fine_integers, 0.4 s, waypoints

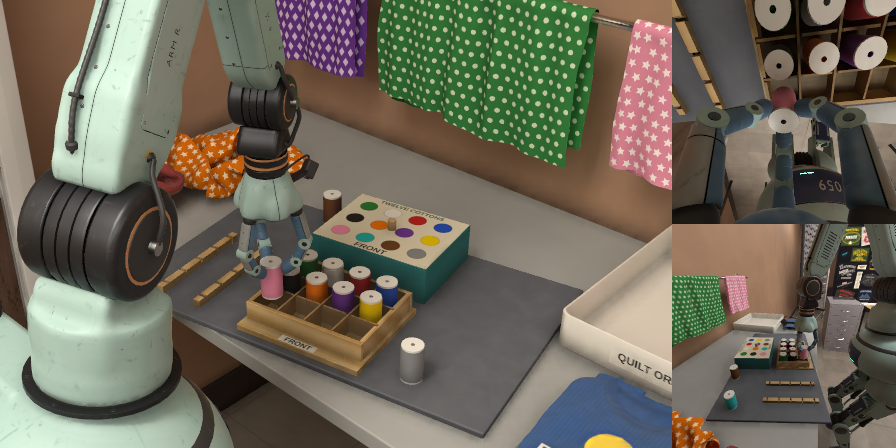R 311 112 891, 1 0 -100, -43 -90 0, 27, tips 0 -21 146, 18 10 146, -19 11 146. Base. Camera -447 -712 1603, 64 59 -50, 68 -74 0
31058,11183,89091,-30617,6966,-138,2659,0,-2142,14592,1788,1016,14595,-1909,1074,14608,0,0,0

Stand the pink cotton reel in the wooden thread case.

31027,11135,88664,-30627,6947,-143,1192,0,-1200,14225,439,375,13994,-573,392,13976,-2,-2,0
